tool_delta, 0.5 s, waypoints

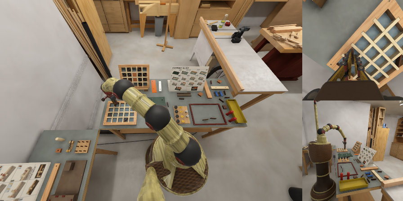R -377 969 518, 1 100 -1, 72 -2 -69, 7. Base. Camera 1890, 1 87 50, 100 -1 0

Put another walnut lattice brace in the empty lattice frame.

R500500507500500500493 B501500500
